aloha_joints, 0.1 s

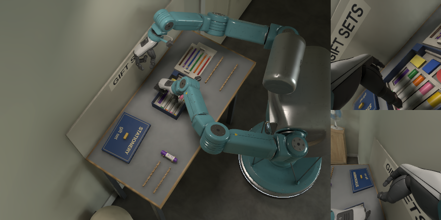R joints 108 14 -45 56 67 -87 27, 695 -84 278, -9 33 -94, 97 26 0, 11, tips 15 28 125, 15 65 125, 7 43 74. L joints 123 5 -112 84 67 -52 62, 626 -57 80, 15 7 -99, -86 50 -9, 70, tips 15 12 123, 16 -104 124, 6 -43 78. Torso joints 163. Base. Camera 454 780 1799, 9 -40 -91, -100 -7 -7
[2.146, 0.093, -1.954, 1.474, 1.168, -0.900, 1.080, 0.73, 0.015, 0.012, 0.123, 0.016, -0.104, 0.124, 0.006, -0.043, 0.078, 1.888, 0.245, -0.778, 0.983, 1.161, -1.521, 0.464, 0.12, 0.015, 0.028, 0.125, 0.015, 0.065, 0.125, 0.007, 0.043, 0.074, 0.163, 0.000, 0.000, 0.000]

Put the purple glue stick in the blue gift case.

[2.145, 0.093, -1.954, 1.474, 1.168, -0.900, 1.080, 0.74, 0.015, 0.013, 0.123, 0.015, -0.106, 0.124, 0.006, -0.044, 0.074, 1.888, 0.245, -0.778, 0.983, 1.161, -1.521, 0.464, 0.11, 0.015, 0.028, 0.125, 0.015, 0.064, 0.125, 0.007, 0.043, 0.074, 0.163, 0.000, 0.000, 0.000]
